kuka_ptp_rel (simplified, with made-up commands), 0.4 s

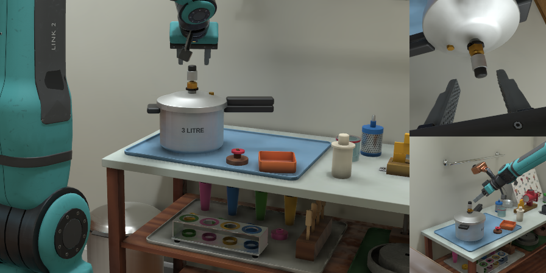R joints 16 0 124 58 24 -76, 723 -114 239, 71 16 -69, -21 98 0, 52. Camera -851 -455 488, 95 19 -27, 20 -98 1

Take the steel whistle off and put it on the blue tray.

PTP_REL {A1 -1.34, A2 4.31, A3 -1.07, A4 6.26, A5 -1.29, A6 -7.11}
